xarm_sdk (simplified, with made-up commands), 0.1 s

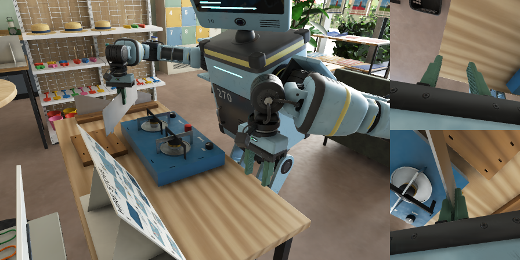R 446 -334 181, 1 0 -100, 81 -59 0, 2. L 341 403 216, 0 1 -100, 6 -100 -1, 46. Base. Camera 745 779 614, -46 -76 -46, -86 52 0
right.set_servo_cartesian([445.9, -333.9, 180.5, 179.8, -0.5, 53.7])
right.set_gripper_position(18)
left.set_servo_cartesian([340.7, 402.9, 216.1, -179.3, 0.1, 3.6])
left.set_gripper_position(353)
base.move(0.0, 0.0, 0.0)

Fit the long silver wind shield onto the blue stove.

right.set_servo_cartesian([454.0, -284.5, 180.5, 180.3, -0.7, 62.7])
right.set_gripper_position(1)
left.set_servo_cartesian([340.3, 403.1, 215.7, -179.4, 0.1, 3.6])
